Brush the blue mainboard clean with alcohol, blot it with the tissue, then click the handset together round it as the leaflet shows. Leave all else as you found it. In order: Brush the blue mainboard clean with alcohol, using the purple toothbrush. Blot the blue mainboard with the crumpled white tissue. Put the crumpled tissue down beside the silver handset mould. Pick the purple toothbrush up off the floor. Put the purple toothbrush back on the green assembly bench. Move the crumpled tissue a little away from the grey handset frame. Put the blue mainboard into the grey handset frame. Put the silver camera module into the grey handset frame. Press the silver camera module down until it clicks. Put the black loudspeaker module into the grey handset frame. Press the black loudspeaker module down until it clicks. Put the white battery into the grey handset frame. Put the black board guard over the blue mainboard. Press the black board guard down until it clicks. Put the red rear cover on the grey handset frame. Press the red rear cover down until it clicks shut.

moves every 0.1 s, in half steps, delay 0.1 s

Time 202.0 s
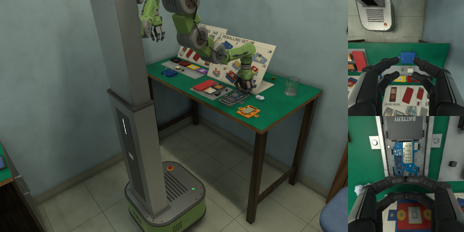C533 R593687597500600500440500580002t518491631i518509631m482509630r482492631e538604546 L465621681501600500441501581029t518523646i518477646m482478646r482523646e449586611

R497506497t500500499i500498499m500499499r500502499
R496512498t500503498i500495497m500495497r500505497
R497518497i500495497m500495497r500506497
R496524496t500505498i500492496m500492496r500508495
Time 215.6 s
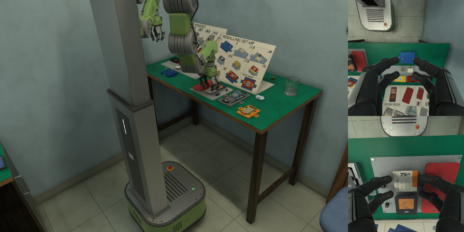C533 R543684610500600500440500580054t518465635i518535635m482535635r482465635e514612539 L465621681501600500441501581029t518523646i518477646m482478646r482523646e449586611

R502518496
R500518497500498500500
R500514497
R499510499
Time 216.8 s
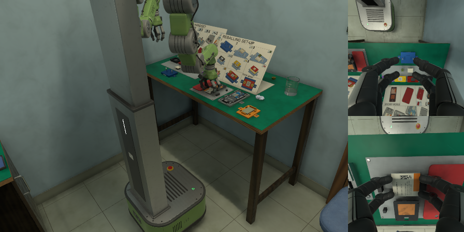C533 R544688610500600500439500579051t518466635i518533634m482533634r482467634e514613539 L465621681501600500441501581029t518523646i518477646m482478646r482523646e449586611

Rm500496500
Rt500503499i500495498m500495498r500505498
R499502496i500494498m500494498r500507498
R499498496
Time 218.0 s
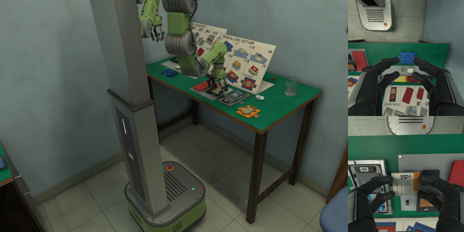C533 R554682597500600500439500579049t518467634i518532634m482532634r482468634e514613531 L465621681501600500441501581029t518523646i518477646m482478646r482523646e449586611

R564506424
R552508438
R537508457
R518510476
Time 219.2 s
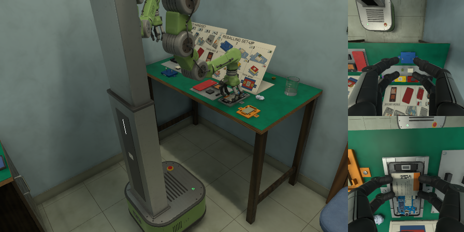C533 R570686579500600500440500580049t518467634i518532634m482532634r482468634e515614525 L465621681501600500441501581029t518523646i518477646m482478646r482523646e449586611

R499506499
R500506497
hold
hold
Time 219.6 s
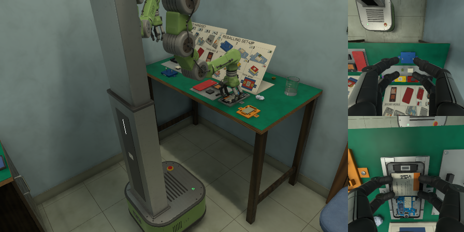C533 R570687579501600499440501580049t518467634i518532634m482532633r482468634e515614526 L465621681501600500441501581029t518523646i518477646m482478646r482523646e449586611

hold
Rt500504499i500493498m500494498r500506498
Rt500501500i500498500m500498500r500502500
Rt500499501i500500501m500500501r500500501
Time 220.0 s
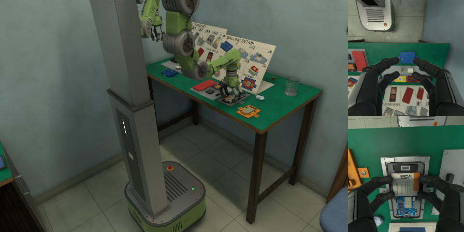C533 R570687579501600499440501580049t518467634i518532634m482532633r482468634e515614526 L465621681501600500441501581029t518523646i518477646m482478646r482523646e449586611

Ri500502502m500502502r500498502
Rt500498503i500503504m500503504r500498504
Rt500497503i500504504m500504504r500497504
Rt500497503i500504504m500504504r500496504
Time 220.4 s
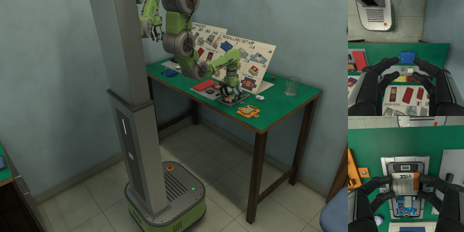C533 R570687579501600500440501580050t518467635i518532635m482532635r482468635e515614526 L465621681501600500441501581029t518523646i518477646m482478646r482523646e449586611

Ri500505504m500505504r500495503
Rr500494503
Ri500506503m500506503
Ri500507503m500507503r500493502
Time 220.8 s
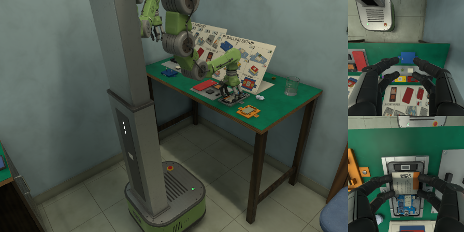C533 R570686579501600500440501580052t518464638i518532637m482532638r482468638e515614526 L465621681501600500441501581029t518523646i518477646m482478646r482523646e449586611

R497506497t500499501i500508503m500508503r500492502
R497502497i500509503m500509503r500491502
R497498500i500509502m500509502r500496500
R497498500i500509502m500509502
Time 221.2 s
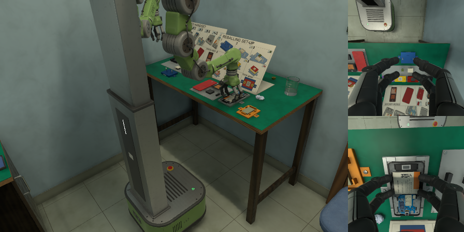C533 R570686579501600500440501580054t518464639i518533639m482533639r482464639e515614526 L465621681501600500441501581029t518523646i518477646m482478646r482523646e449586611

R496498501m500509501r500500499
Ri500502499m500503499r500502499
Rm500502498
Ri500501498m500499498r500502499
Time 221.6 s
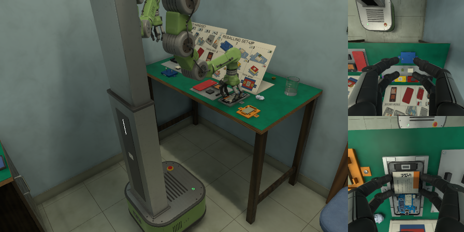C533 R570686579501600499440501580059t518463639i518539640m482540640r482462638e515614526 L465621681501600500441501581029t518523646i518477646m482478646r482523646e449586611

R500498500i500499499m500497499
R497492508i500498499
R493486525t500499499r500499500
R487482557i500499500
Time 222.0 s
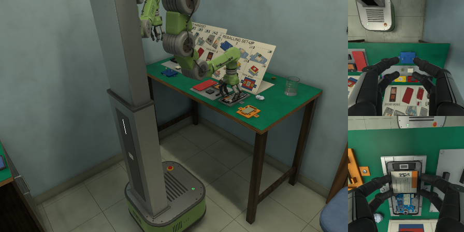C533 R569685581501600499440501580059t518463639i518538638m482537638r482464638e515614526 L465621681501600500441501581029t518523646i518477646m482478646r482523646e449586611

R481482584501500501500
R475486605
R475492613
R474500615
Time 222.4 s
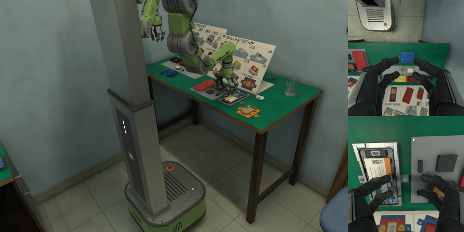C533 R565682599500600499440501580059t518463638i518537638m482537638r482463638e519612535 L465621681501600500441501581029t518523646i518477646m482478646r482523646e449586611

R475504608m500501500e525460585 Le500502500
R479504585
R485502556
R493502525
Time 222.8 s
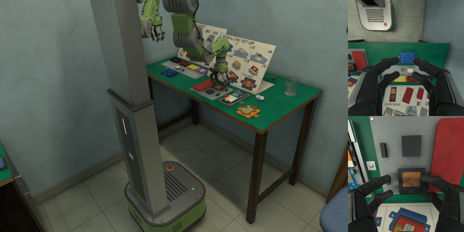C533 R561683619500600499440501580059t518462638i518537638m482537638r482463638e525604553 L465621681501600500441501581029t518523646i518477646m482478646r482523646e449586611

hold
R500500497
hold
hold
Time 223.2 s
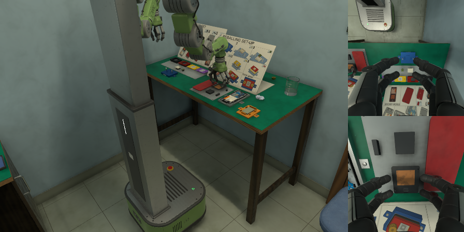C533 R560683622500600500440500580059t518462638i518537638m482538638r482463638e525603556 L465621681501600500441501581029t518523646i518477646m482478646r482523646e449586611

R500502497
R500506497
R499512496
R499516496
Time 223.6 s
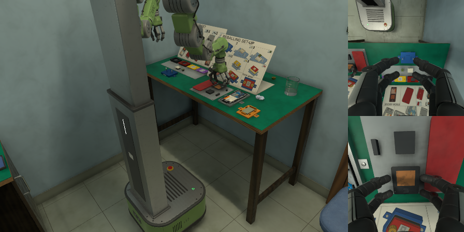C533 R560684622500600500440500580059t518462638i518537638m482538638r482463638e525603556 L465621681501600500441501581029t518523646i518477646m482478646r482523646e449586611

R500518497
R499516499
R500512497
R500506497
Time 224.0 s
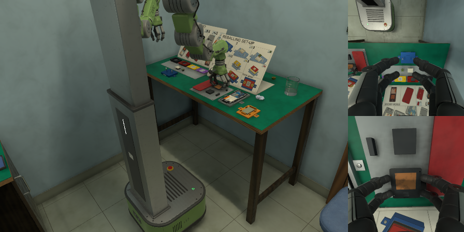C533 R560688622500600500440500580059t518462638i518537638m482538638r482463638e526603557 L465621681501600500441501581029t518523646i518477646m482478646r482523646e449586611

R499506496m500499500
hold
Rt500501500
Rr500500501
